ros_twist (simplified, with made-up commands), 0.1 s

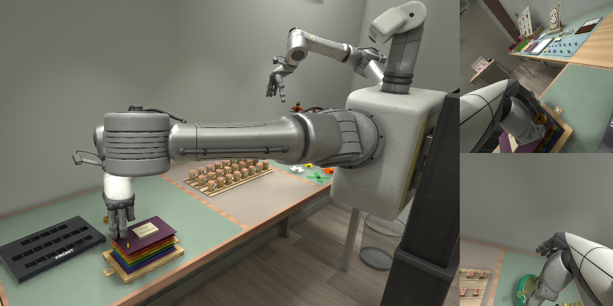R 602 -304 318, 1 0 -100, 87 -49 0, 104, tips 9 -10 133, 25 112 135, 7 113 135, -11 113 131. L 475 526 96, -1 -1 -100, 93 -37 0, 23, tips 15 -29 134, 26 -68 135, 7 -69 135, -11 -47 60. Base. Camera -161 834 569, 62 -70 -36, -73 -68 5

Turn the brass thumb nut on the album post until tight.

right_twist: {linear: {x: 0.000, y: 0.000, z: 0.000}, angular: {x: 0.00, y: 0.00, z: 0.00}}
right_gripper: {position: 0.104}
right_thumb: {thumb_x: 0.000, thumb_y: 0.000, thumb_z: 0.000}
right_index: {index_x: 0.000, index_y: 0.000, index_z: 0.000}
right_middle: {middle_x: 0.000, middle_y: 0.000, middle_z: 0.000}
right_ring: {ring_x: 0.000, ring_y: 0.000, ring_z: 0.000}
left_twist: {linear: {x: 0.003, y: -0.001, z: -0.001}, angular: {x: -0.01, y: 0.00, z: 1.92}}
left_gripper: {position: 0.031}
left_thumb: {thumb_x: 0.000, thumb_y: 0.000, thumb_z: 0.000}
left_index: {index_x: -0.005, index_y: -0.013, index_z: 0.001}
left_middle: {middle_x: 0.000, middle_y: 0.000, middle_z: 0.000}
left_ring: {ring_x: 0.000, ring_y: 0.010, ring_z: 0.025}
cmd_vel: {linear: {x: 0.000, y: 0.000}, angular: {z: 0.00}}
